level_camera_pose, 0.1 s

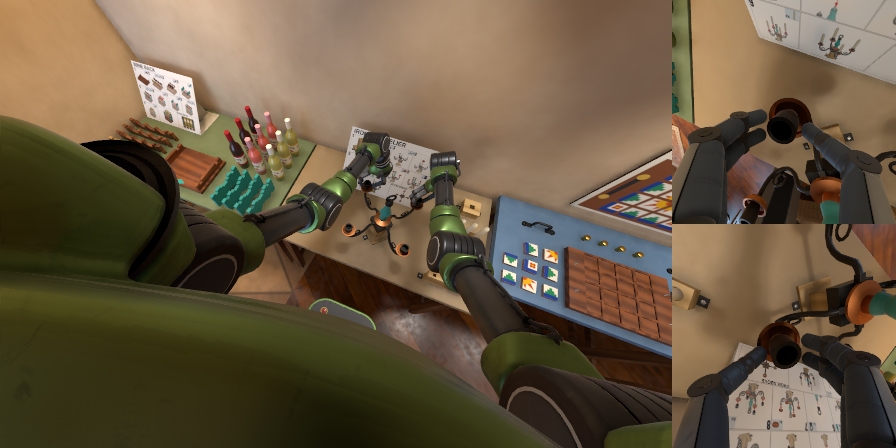R 351 817 486, -28 96 -6, -94 -29 -20, 38, tips 0 -27 146, 12 27 147, -12 27 147. L 139 815 570, -29 96 4, 94 29 -15, 37, tips 0 28 145, 12 -27 147, -12 -27 146. Base. Camera 1827, 0 91 42, 100 0 0
R588704372472596494406471480038t500500500i500500500m500500500 L535704393471596504594529485037t500500500i500500500m500500500 B500500500

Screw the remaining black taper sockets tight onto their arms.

R588704372471596494406471480028t500505500i500495500m500495500 L535704393471596504594529484028t500496500i500506499m500505500
